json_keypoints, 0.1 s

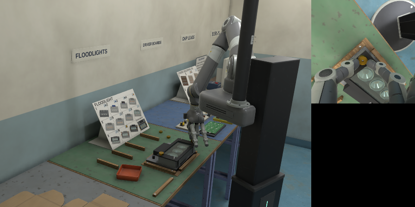R 379 -43 110, 0 -1 -100, -93 36 0, 16, tips 0 -21 175, 30 125 157, 0 19 178, -30 125 157. Base. Camera -789 1114 830, 76 -57 -31, -59 -81 4
{"arm": {"points": [379.0, -42.8, 230.1, 396.1, -50.0, 110.2, 362.3, -36.9, 110.1], "thumb": [0.0, -21.0, 175.5], "index": [30.3, 124.8, 156.9], "middle": [0.0, 18.5, 177.9], "ring": [-30.3, 124.8, 156.9]}, "base": [0.0, 0.0, 0.000]}

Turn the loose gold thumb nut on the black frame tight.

{"arm": {"points": [378.2, -45.7, 231.0, 396.7, -45.0, 111.1, 360.5, -47.2, 111.0], "thumb": [0.0, -21.4, 175.4], "index": [30.3, 125.1, 156.6], "middle": [0.0, 19.1, 177.7], "ring": [-30.3, 125.0, 157.0]}, "base": [-0.1, 0.0, 0.000]}
